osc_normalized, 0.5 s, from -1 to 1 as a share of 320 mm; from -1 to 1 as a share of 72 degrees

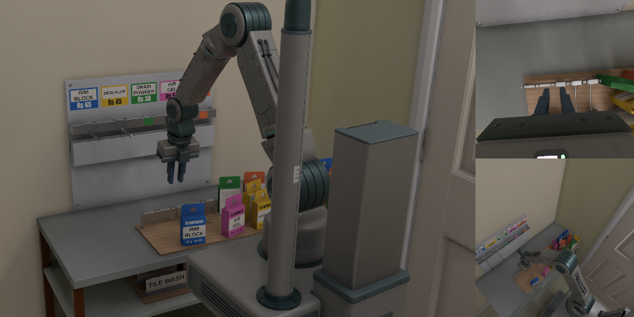R 559 26 148, 20 -2 -98, -9 -100 0, 20. Base. Camera -882 835 818, 76 -54 -34, -57 -82 3

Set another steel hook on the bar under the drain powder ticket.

[-0.054, -0.035, -0.206, 0.000, -0.003, 0.000, 0.64, 0.000, 0.000, 0.000]
